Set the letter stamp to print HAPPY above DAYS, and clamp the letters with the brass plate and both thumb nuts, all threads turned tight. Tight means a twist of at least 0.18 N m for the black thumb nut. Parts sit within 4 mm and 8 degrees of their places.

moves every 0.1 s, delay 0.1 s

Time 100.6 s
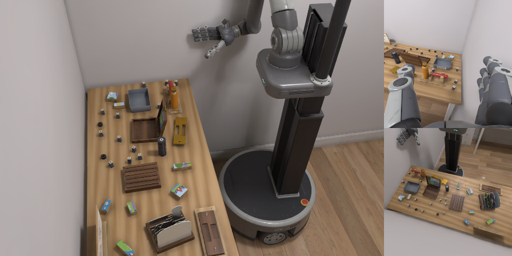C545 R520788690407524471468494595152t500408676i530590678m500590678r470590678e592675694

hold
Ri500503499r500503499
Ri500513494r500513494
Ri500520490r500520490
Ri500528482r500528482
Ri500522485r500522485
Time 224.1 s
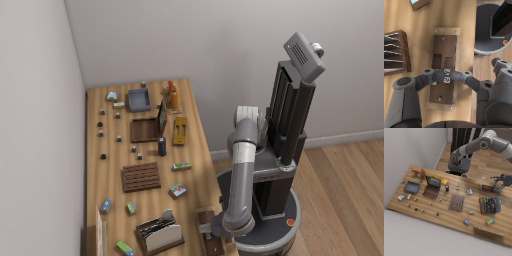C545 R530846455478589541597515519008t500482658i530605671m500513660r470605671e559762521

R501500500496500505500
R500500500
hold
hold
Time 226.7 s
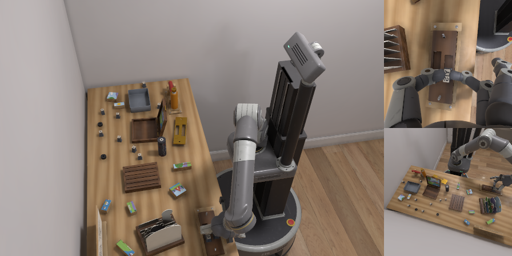C545 R530848454478590537597515521008t500482658i530605671m500513660r470605671e559761523

Rt500498500m500502500
Rt500496500m500504500
Rt500492500i500505497m500509500r500505497
Rt500492499i500511493m500510500r500512492
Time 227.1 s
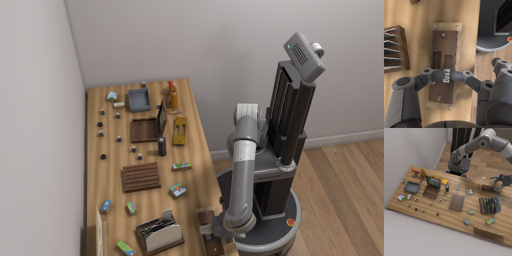C545 R530848454478590537597515521012t500480659i530605670m500515660r470605671e559761523

Ri500515490r500513491
Ri500513491r500512491
Rt500499500i500509493r500509493
Ri500505496
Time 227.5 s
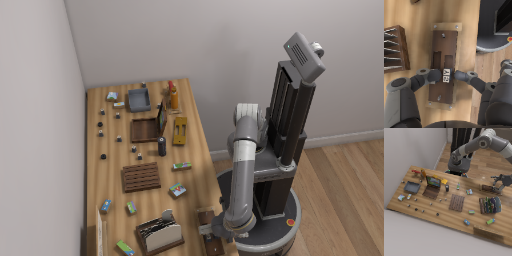C545 R530848454478590537597515521028t500473657i530621660m500524660r470619661e559761523

Rr500504497
R500499500
R500494500
R500489501
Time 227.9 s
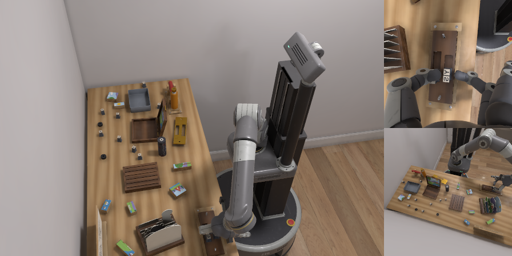C545 R530848454478590537597515521028t500473658i530624657m500524660r470625657e559761523

R497490502i500500499
R494493503499501500500
R488492505496504500500i500501499
R482488508492506501500
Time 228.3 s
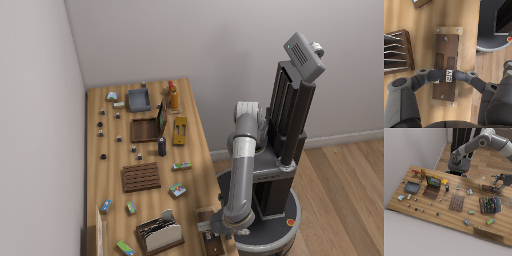C545 R529844455479591536597515519028t500473658i530624657m500524660r470625657e559759525

R475485513486509503500
R471485517479512504500
R470485519475514504500
R471487519474514504500
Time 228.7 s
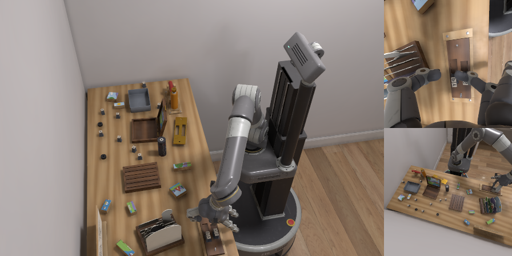C545 R517838460478596515597522499028t500473658i530625657m500524660r470625657e558751539

R472490518474515504500
R472491520474515504500
R473491521474516504500
R473492522474517504500
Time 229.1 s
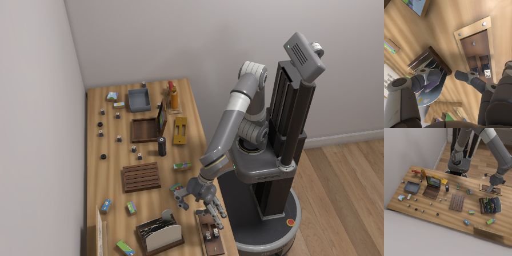C545 R504833468472594483592522467028t500473658i530625657m500524660r470625657e565741562

R472494523475517503500
R471495525476518502500
R471495527477519501500
R470495529478520500500
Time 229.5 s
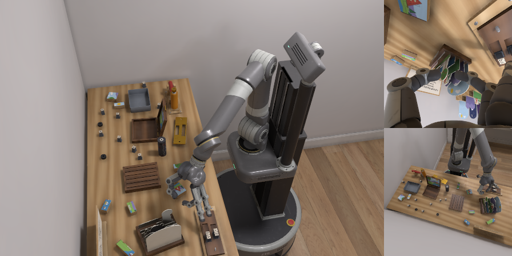C545 R492830478460582459577507437028t500473658i530625657m500524660r470625657e576738577

R469495531480522498500
R469495532482524496500
R469496534485525494500
R469497536487525492500
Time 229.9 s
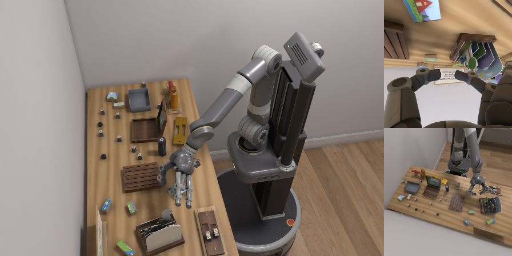C545 R478828492447571453550481416028t500473658i530625657m500524660r470625657e582738583

R470497538487525491500
R472497538487525491500
R475498538487526492500
R476499538487526492500
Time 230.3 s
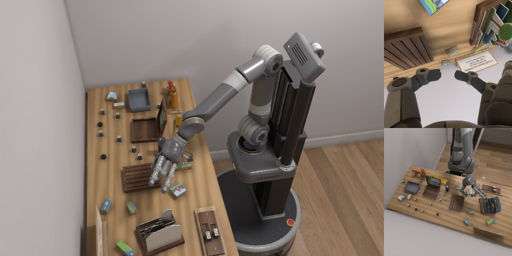C545 R465827509440570461511458410028t500473658i530625657m500524660r470625657e583738583

R478500539486525492500
R479500539487525492500
R481500538489526490500
R483500536492526488500
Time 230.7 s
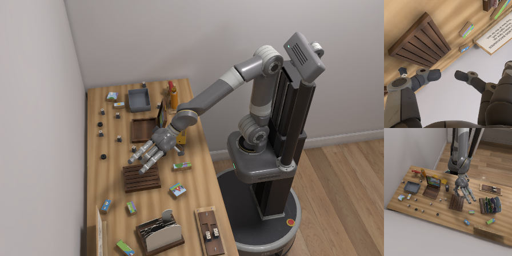C545 R455827526436571471471442424028t500473658i530625657m500524660r470625657e583738583

R485500534495525485500
R487500531498525483500
R488501528502524482500
R489502525505523480500
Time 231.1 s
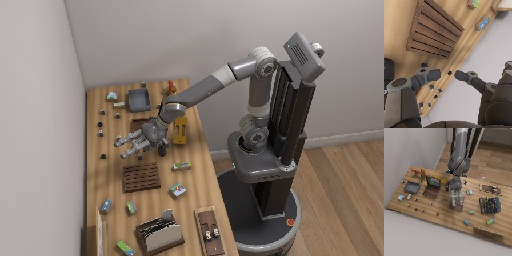C545 R449827541446584489432449447028t500473658i530625657m500524660r470624657e577738580

R490504522507522479500
R491507519508520479500
R493512516510518480500
R494516514511516481500
